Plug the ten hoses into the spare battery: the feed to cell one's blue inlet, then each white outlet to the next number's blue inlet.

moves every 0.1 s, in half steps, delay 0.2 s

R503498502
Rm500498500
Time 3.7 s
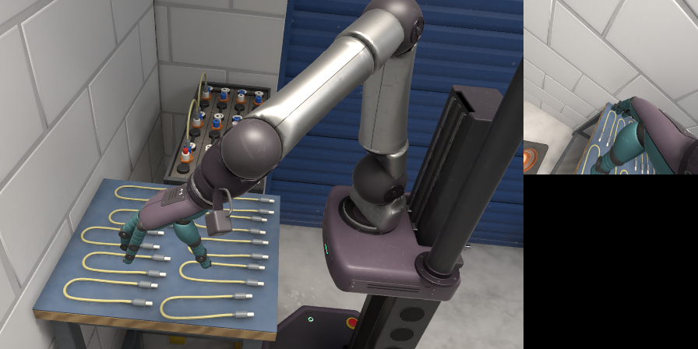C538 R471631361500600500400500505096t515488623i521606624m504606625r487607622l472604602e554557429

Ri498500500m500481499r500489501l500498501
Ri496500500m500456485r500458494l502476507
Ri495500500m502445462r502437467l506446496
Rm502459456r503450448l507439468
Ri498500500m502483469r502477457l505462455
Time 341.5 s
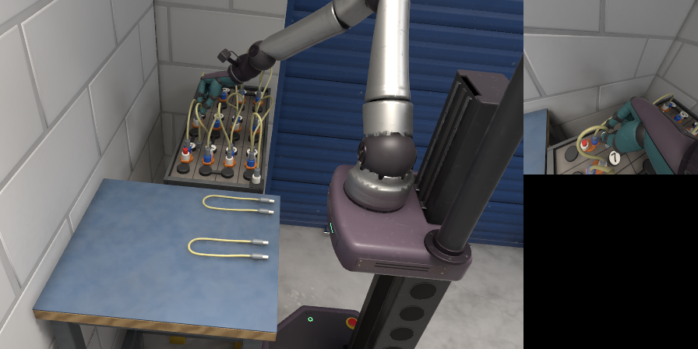C538 R466657524466588468432500573000t515537625i520553626m507544565r490542557l478542552e569560493

Ri497510500m500500503r500499505
Rt500497500i499503500m500500502r500500502l500500502
Rm500500502
Rm500500502r500500501
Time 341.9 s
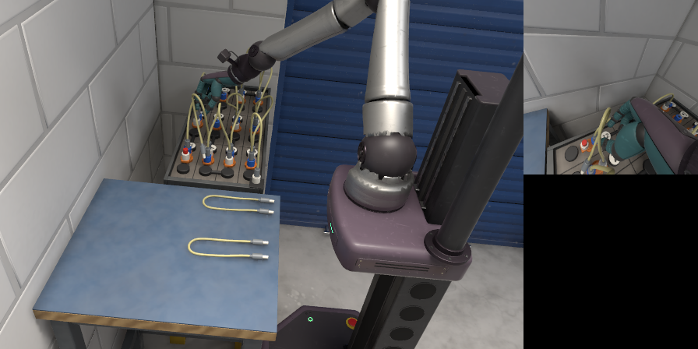C538 R466657524466588468432500573011t515529624i515565625m507544572r490540565l478540556e569560494

Rl500500501
hold
Rl501499502
hold
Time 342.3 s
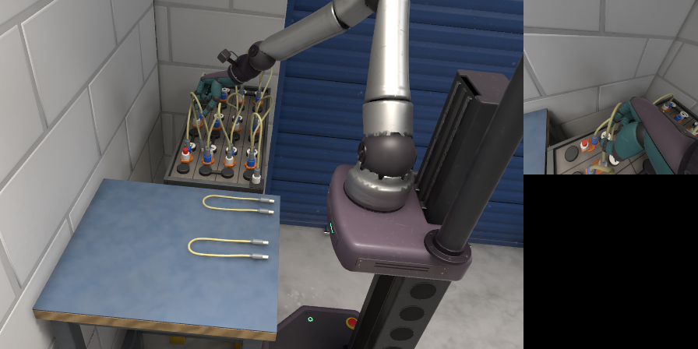C538 R466657524466588468432500573012t515528624i515566625m507543574r490540566l478540558e569560494

Rl501499501
hold
hold
hold
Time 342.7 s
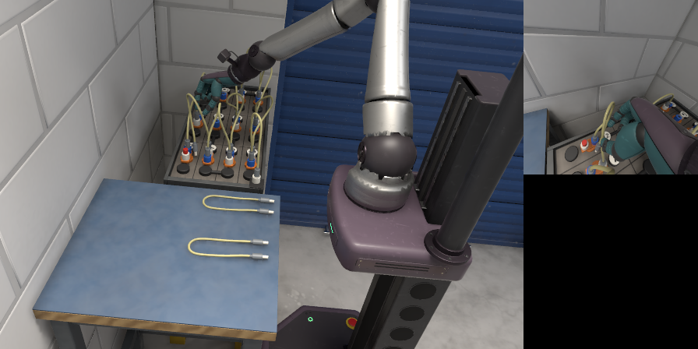C538 R466657524466588468432500573012t515528624i515566625m507543574r490540566l479539560e569560494

hold
hold
hold
hold
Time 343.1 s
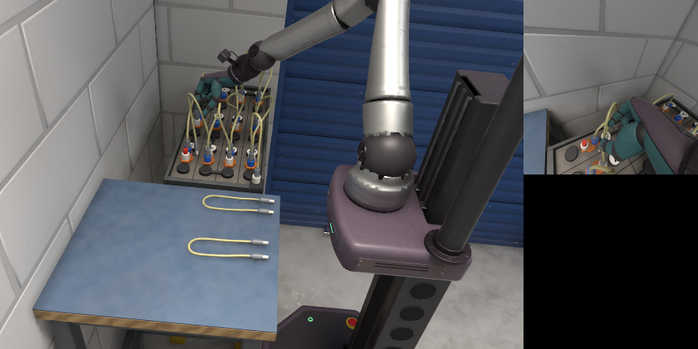C538 R466657524466588468432500573012t515528624i515566625m507543574r490540566l479539560e569560494

hold
hold
hold
hold
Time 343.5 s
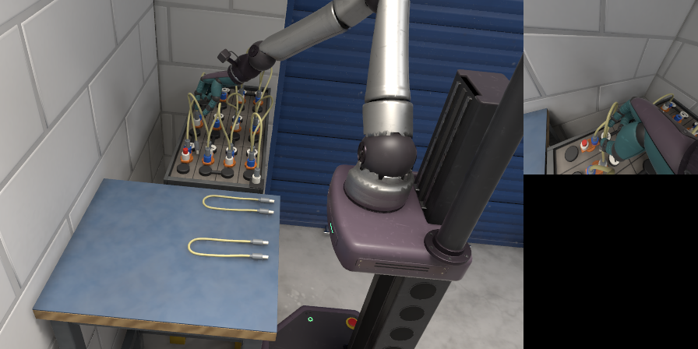C538 R466657524466588468432500573012t515528624i515566625m507543574r490540566l479539560e569560494

hold
R506506505500500497500i500501500
R510518513t500504499i500497499r500500499l500500499
R514538521496502492500t500500501i500501500r499500500l500500499
R511558526494504488500t501505499i501496499r500500499
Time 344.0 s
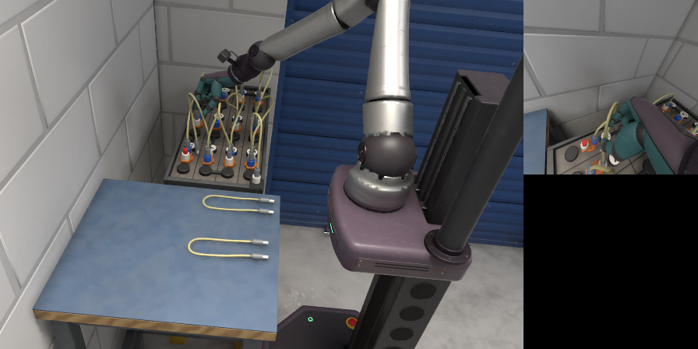C538 R466657524466588468432500573012t515528624i515566625m507543574r490540566l479539560e569560494

R503578525489506484500t501509498i501492498m500500497r500500497l500500498
R493594522486508482500t501513496i501487497l501500497
R485600514483508482500i501490498m500500497r500500497
R479600504483508482500t499491502i499507502m499500502r500500502l500500502
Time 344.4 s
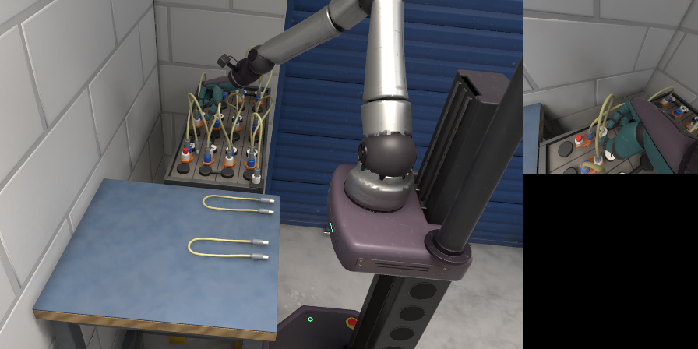C538 R468663527469589467432504574007t515531624i516564624m507543574r490540566l479539559e566563497

R476588492482508487500i498511503r500500502
R478576483483508490500r500500502l500500502
R482558481485506494500m500500501r500500501l500500501
R486542485490506497500
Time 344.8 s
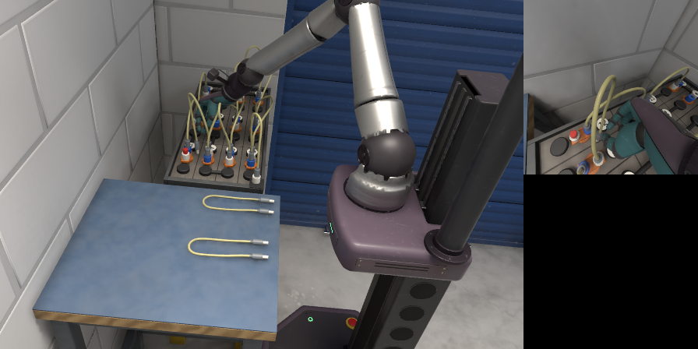C538 R465680529476588459437518575005t515533623i516561624m506543573r490540565l479539558e554570501

R493524490
R498512493
hold
hold
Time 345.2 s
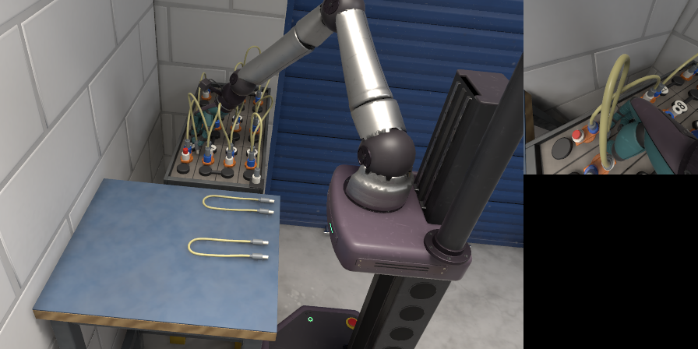C538 R463688527477586453440525576010t515529624i515564625m506543574r490540566l478539559e549575503

hold
hold
R503498500t500505500i500496500
R503498500502498501500
Ri501495500
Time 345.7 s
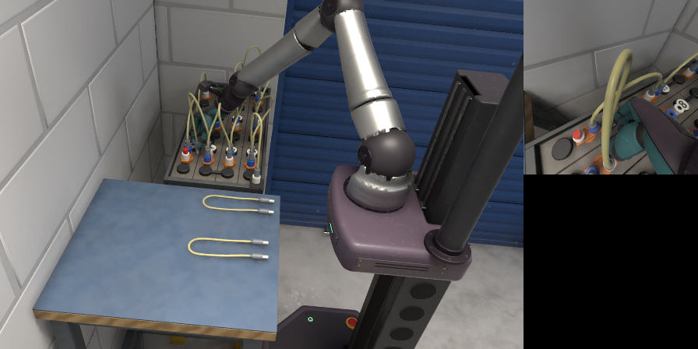C538 R463689526477586453440525576010t515529624i515564625m506543574r490540566l478539559e549575503

Rt500504500i501495500
R501498498502498501500t500499500i500499500
Rt500506498i500495498
Rt501512496i501489496m500500497r500500497l501500498
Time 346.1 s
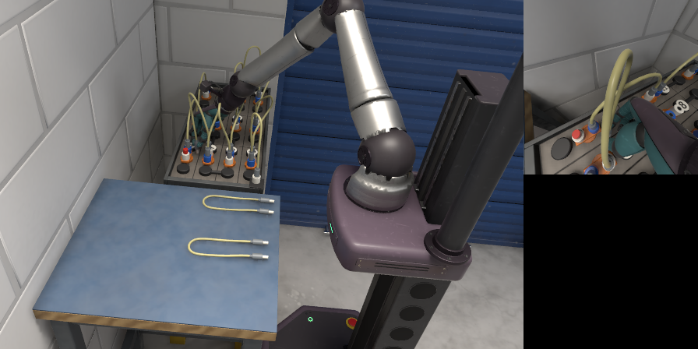C538 R463689527477586454440525576004t515533625i516560626m506543574r490540566l478539559e549576504

Rt502516495i503486495
Rm500500497r500500497l501500497
Ri502486495m500500497r500500497
Rm500500497r500500497l501500498
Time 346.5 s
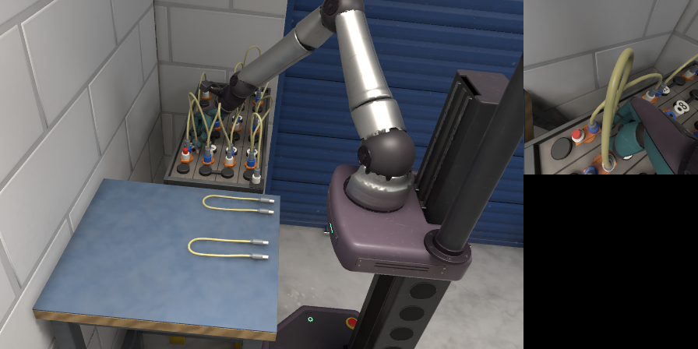C538 R463689527477586454439524576002t515534624i516559625m506544571r490540563l479539557e549576504

Rm500500497r500500497l500500498
R504496498t502516494i503484494m500500497r500500497l500500498
R506486499501502498500t502518494i503483494m500500497l500500498
R509472504501502496500i503483493m500500497r500501498l500501498
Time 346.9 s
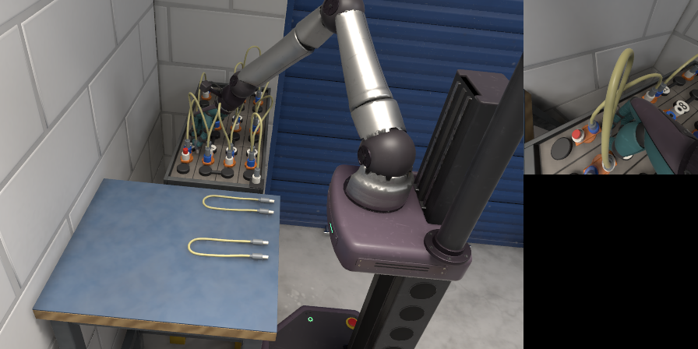C538 R463689527477586454439524575002t515534624i516559625m506544568r490540560l479539555e549576504

R516454515502500494500m500500497
R524440528503498492500l500501499
R531432541506494492500m500501498r499501499l500501499
R534430551508492493500
